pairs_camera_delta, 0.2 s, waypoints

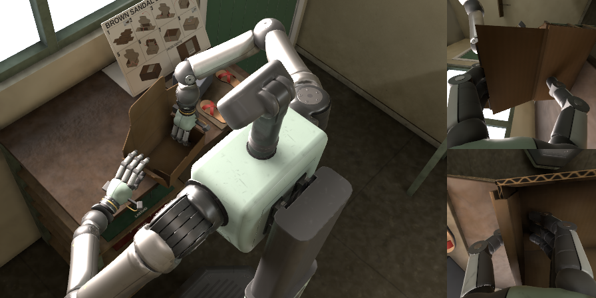R -132 -48 1850, -7 57 82, -54 67 -51, 27, tips 0 -23 145, 23 21 146, 0 22 146, -23 21 146. L -265 56 1652, 53 -72 45, -4 51 86, 88, tips 0 54 145, 23 -50 147, 0 -51 147, -23 -53 146. Base. Camera 2348, 8 -58 -81

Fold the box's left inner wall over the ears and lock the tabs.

R: position x=+2 y=-1 z=+1 rotation rx=+0.0 ry=-0.7 rz=-0.4 grip=-7 thumb thumb_x=+0 thumb_y=+5 thumb_z=+0 index index_x=+0 index_y=-4 index_z=+1 middle middle_x=+0 middle_y=-4 middle_z=+1 ring ring_x=+0 ring_y=-3 ring_z=+1 | L: position x=+0 y=-2 z=-6 rotation rx=+1.4 ry=+1.0 rz=-0.5 grip=+9 thumb thumb_x=+0 thumb_y=+7 thumb_z=-1 index index_x=+0 index_y=-1 index_z=+0 middle middle_x=+0 middle_y=-1 middle_z=+0 ring ring_x=+0 ring_y=+0 ring_z=+0 | base forward=+0 left=+0 turn_left=+0.0
